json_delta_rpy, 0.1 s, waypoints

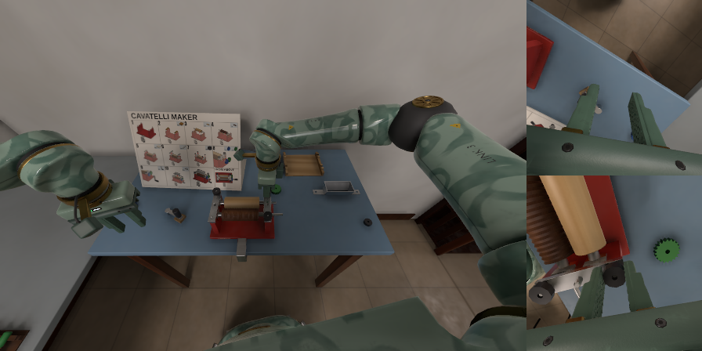R 491 -94 124, 0 0 -100, 97 -25 0, 24. L 398 261 197, 0 -1 -100, -14 99 -1, 36. Base. Camera 146 -14 589, 66 -13 -74, -19 -98 0

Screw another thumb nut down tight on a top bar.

{"right": {"position": {"x": -1.8, "y": -1.8, "z": 0.1}, "rotation": {"roll": -0.5, "pitch": -0.1, "yaw": -40.7}, "grip": 0.00}, "left": {"position": {"x": 0.0, "y": -0.9, "z": -0.2}, "rotation": {"roll": 0.1, "pitch": 0.0, "yaw": 0.0}}, "base": {"forward": 0.0, "left": -0.1, "turn_left": 0.0}}
